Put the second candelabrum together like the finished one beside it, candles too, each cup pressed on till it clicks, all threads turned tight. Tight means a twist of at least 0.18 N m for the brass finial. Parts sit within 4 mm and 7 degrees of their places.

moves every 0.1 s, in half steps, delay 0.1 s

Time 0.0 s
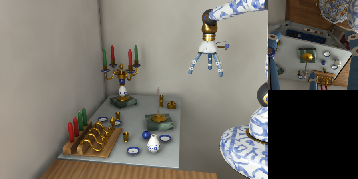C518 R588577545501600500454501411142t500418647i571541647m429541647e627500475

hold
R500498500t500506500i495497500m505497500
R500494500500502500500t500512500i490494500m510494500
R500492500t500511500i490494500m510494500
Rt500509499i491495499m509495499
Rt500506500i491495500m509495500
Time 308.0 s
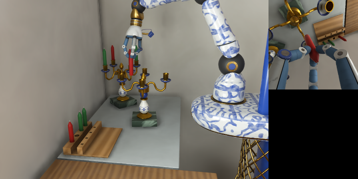C518 R500556569485596479422475443015t500485646i514507646m485509646e578488539

R568460604497470499500
R564468609498476501500
R553482599498482501500
R539498579
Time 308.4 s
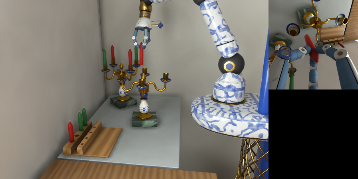C518 R513549590488596474434473430015t500485646i514507646m485509646e578490548

R521506548501496497500
R508504521
hold
hold
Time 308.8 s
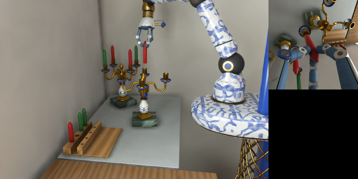C518 R516550596489596474435473429015t500485646i514507646m485509646e577492552

hold
R496514498
R494528497499500498500
R495530499
R497524499
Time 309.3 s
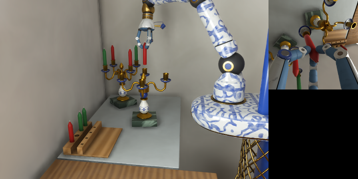C518 R515553596490596473435474429015t500485646i514507646m485509646e576492552

R502520499
R502516499
R500512500
R499510498
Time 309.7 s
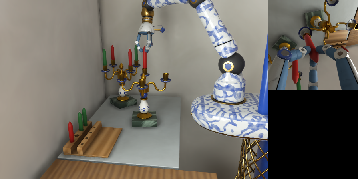C518 R515558596490596473435474429015t500485646i514507646m485509646e576492552

hold
hold
hold
R500510500
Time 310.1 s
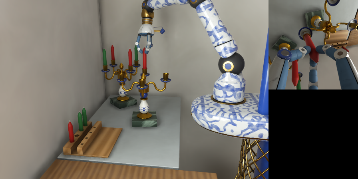C518 R515559596490596473435474429015t500485646i514507646m485509646e576492552

R500518500499502498500
R500524500e490506499
R500522500e492504498
Re496502498
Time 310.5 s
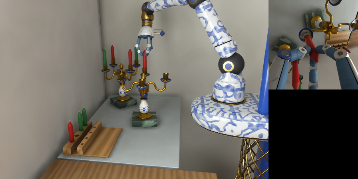C518 R515563596491596473434474430015t500485646i514507646m485509646e574493552

R500504500
hold
hold
R500498500t500510495i487494493m514492492
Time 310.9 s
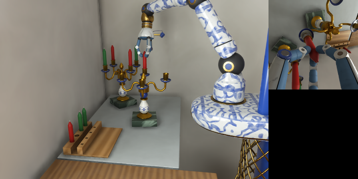C518 R515564596491596473434474430015t500485646i514507646m485509646e574493552

R500496500t500504499i495498498m505497498
Rt500499500i501500500m499500500
R500494500t500499500i501500500m499501500
R501472502t500498500i501501500m499501500
R501448502t500498499i501501499m499501499
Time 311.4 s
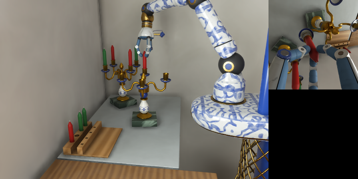C518 R515562596491596473434474430019t500483646i516508646m483510646e574493552

R498434501t500494500i505503500m495503500
R490436494t500492500i507504500m494503500
R463456476500506500500i506504501
R434482455501512502500t500496500
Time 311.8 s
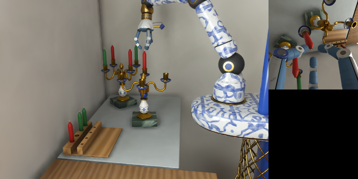C518 R513550595490596474433474430031t500476646i520511646m479512646e574493551

R412512436502524503500
R403536429505534504500
R402552427506540506500
R403560429505542509500
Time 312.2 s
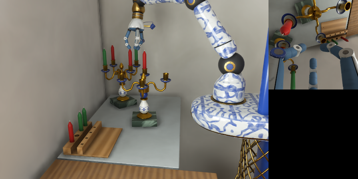C518 R495553582484596479422474443036t500474646i522513647m477513646e569494545

R404566431503542510500
R407570432502542511500
R409574435502542511500
R412578436500542512500
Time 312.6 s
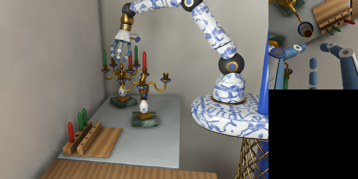C518 R474567568473595487410470467036t500474646i522513647m477513646e562497538

R412580436498542513500
R412580436499542514500e449536453
R413582438497540515500e445542449
R415584438497540515500
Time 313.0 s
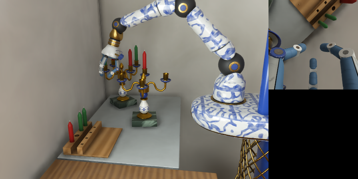C518 R456583555463593496407463495036t500474646i522513647m477513646e551504529

R417586442496536514500
R421586444496530514500
R437574456497520511500
R457556470500510507500
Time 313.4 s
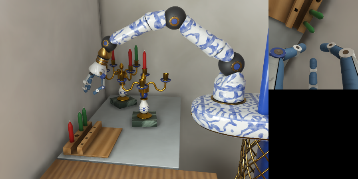C518 R438601543455589503412455517036t500474646i522513647m477513646e540517521

R478530485
hold
hold
hold
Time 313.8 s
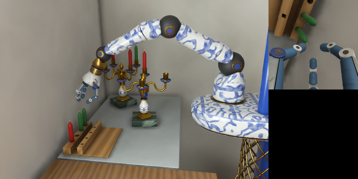C518 R434606540453588504414453520036t500474646i522513647m477513646e537521520

hold
hold
R500526500
R501554497498502501500
R502572499
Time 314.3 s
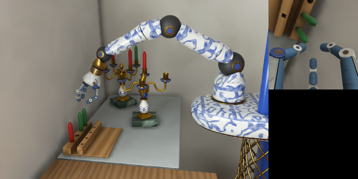C518 R434610540453588504414453520036t500474646i522513647m477513646e536523520

R500570500500500500500
R500558500
R500542500
R502520499
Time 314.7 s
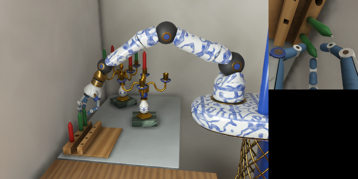C518 R434623540453588504414453520036t500474646i522513647m477513646e533529521

hold
hold
Rt500502500i497499500m502499500
Rt500504500i495497500m504498500
Rt500504500
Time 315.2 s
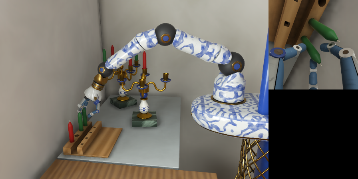C518 R434625540453588504414453520034t500475646i521512647m478513646e533529521

Rt500504500i495497500m504498500
Rt500504500i495497500m504498500
Rt500504500i495497500
Rt500504500i495497499m504498500
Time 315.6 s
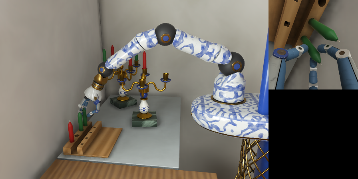C518 R434625540453588504414453520023t500480646i516509647m483510646e533529521

Rt500504500i497498499m501499500
Rt500501500
Rt500505497i491495495m508495495
Rt500511494i484491490m516491491
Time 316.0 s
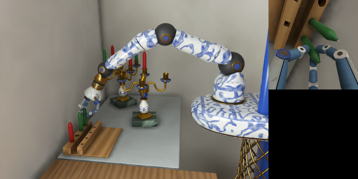C518 R434625540453588504414453520020t500482647i514508647m483510647e533529521

Rt500514493i480489488m519489489
R498496501i482490489m518490490
R498478501
R501460502m518491490
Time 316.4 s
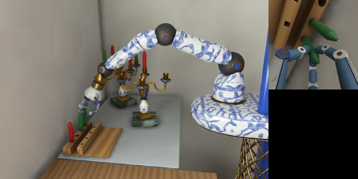C518 R434624540453588504414454520016t500483646i512507646m484508646e533529521

R504446502
R507436505500502500500
R521420513499504498500
R539400523499508494500
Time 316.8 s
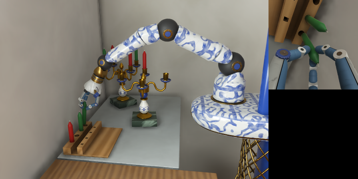C518 R435612541453588504414453521016t500484645i512506646m484509646e538521520

R552388530499510494500
R557388534498514492500e553436492
R562390538498514492500e554442494
R565390541499514491500
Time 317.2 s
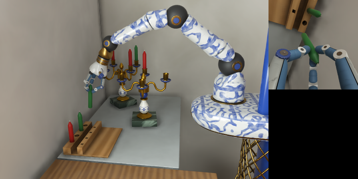C518 R446590547457590507414457528016t500484645i512506646m484509646e549507520

R568390541499514491500
R571392542499516491500
R573396545499516491500
R577402548499514491500i482492490m518491490
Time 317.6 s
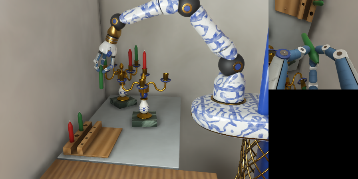C518 R461567556462592510416461538016t500484645i512506646m484509646e561496521

R580412550499514491500
R580426550500512493500
R565458541501508495500
R548488530
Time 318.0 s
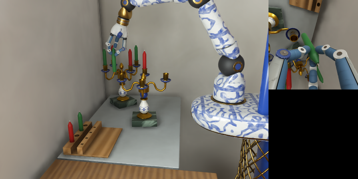C518 R477550566467594513418465545016t500484645i512507646m484509646e572489524

R525502515
hold
hold
hold
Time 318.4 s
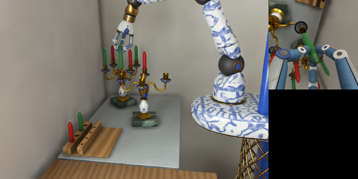C518 R482550569468594514418466546016t500484645i512507646m484509646e575488524

R495516499497500495500
R489532497494500494500
R490534499
R497526499
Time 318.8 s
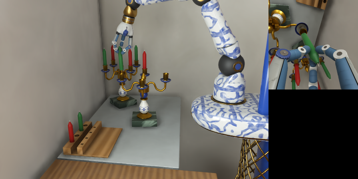C518 R480555568471595512417469546016t500484645i512507646m484509646e571490525

R503518498500500500500
R502516499
R500512500
R500510500
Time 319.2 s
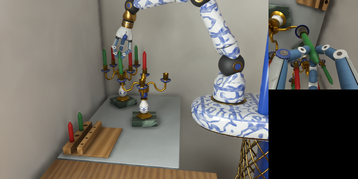C518 R480559568471595511417470546016t500484645i512507646m484509646e571490525

hold
hold
hold
R503508501503498501500
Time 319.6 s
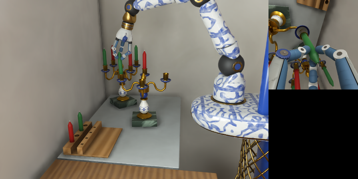C518 R480560568471595511417469546016t500484645i512507646m484509646e571490524

R503516501504498502500
R503522501
R503520501
R502514499i482493490m519491489
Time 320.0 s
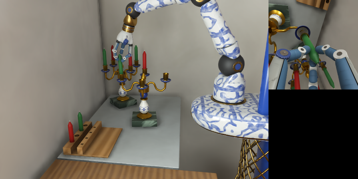C518 R481564568470595513417468545016t500484645i512507646m484509646e571490524

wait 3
Rt500509495i486494493m514493493
R500500500t500503499i495498498m505497498
Rt500499500i501500500m499500500
R498496501t500499500i501501500m499500500
R498472501t500498500i501501500m499501500
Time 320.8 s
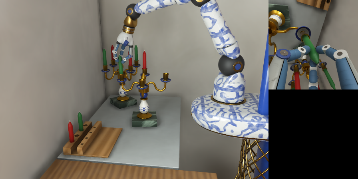C518 R481564568470595513417468545019t500483646i514508646m483510646e571490524

R497446502t500498500i501501500m499501500
R496432498t500494500i506504500m496503500
R489434493t500493500i508504500m494503500
R469462474500498500500m496502500e480510489
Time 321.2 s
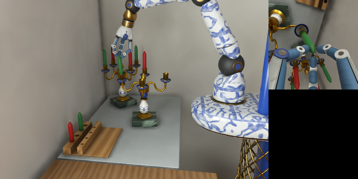C518 R480553568470595513417468545026t500479646i517510646m480512646e572490525

R446494455499496503500t500497501e464518482
R427534438499494505500t500498501i502501500e456526480
R418564430496490509500e454530481
R420582431497488511500
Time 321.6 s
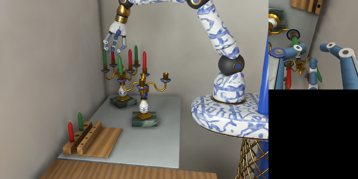C518 R468554558468594511416466543036t500474647i522513646m477513646e563495521

R424590433498488513500
R428596436498488513500
R427600438498488513500
R429604442498488513500
